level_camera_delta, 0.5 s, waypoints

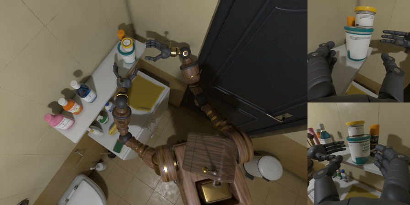R -78 871 622, -100 -4 6, 6 3 100, 82, tips 0 -51 145, 23 49 147, 0 49 146, -23 49 147. L -217 895 523, 8 -2 100, 100 0 -8, 118, tips 0 68 145, 23 -67 147, 0 -67 146, -23 -67 146. Camera 2275, -5 95 30, 100 5 0

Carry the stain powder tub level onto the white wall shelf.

R502501502500500500501t500500500i500500500m500500500r500500500 L502501503500500500499t500500500i500500500m500500500r500500500
